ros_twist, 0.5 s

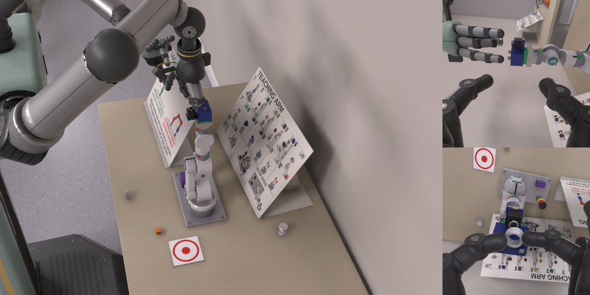R 486 -119 459, -1 0 -100, -23 97 0, 14, tips 0 -19 129, 23 79 145, 0 13 131, -23 78 145. L 466 62 422, 14 -99 0, 1 0 -100, 52, tips 0 35 145, 23 -103 129, 0 -34 147, -23 -102 129. Base. Camera 214 -1231 1432, 22 67 -71, 96 -29 3

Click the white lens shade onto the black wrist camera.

right_twist: {linear: {x: 0.003, y: -0.003, z: -0.039}, angular: {x: 0.00, y: 0.00, z: 0.00}}
right_gripper: {position: 0.000}
right_thumb: {thumb_x: 0.000, thumb_y: 0.000, thumb_z: 0.000}
right_index: {index_x: 0.000, index_y: 0.000, index_z: 0.000}
right_middle: {middle_x: 0.000, middle_y: 0.000, middle_z: 0.000}
right_ring: {ring_x: 0.000, ring_y: 0.000, ring_z: 0.000}
left_twist: {linear: {x: 0.000, y: 0.001, z: 0.000}, angular: {x: 0.00, y: 0.00, z: 0.00}}
left_gripper: {position: 0.052}
left_thumb: {thumb_x: 0.000, thumb_y: 0.000, thumb_z: 0.000}
left_index: {index_x: 0.000, index_y: 0.000, index_z: 0.000}
left_middle: {middle_x: 0.000, middle_y: 0.000, middle_z: 0.000}
left_ring: {ring_x: 0.000, ring_y: 0.000, ring_z: 0.000}
cmd_vel: {linear: {x: 0.000, y: 0.000}, angular: {z: 0.000}}
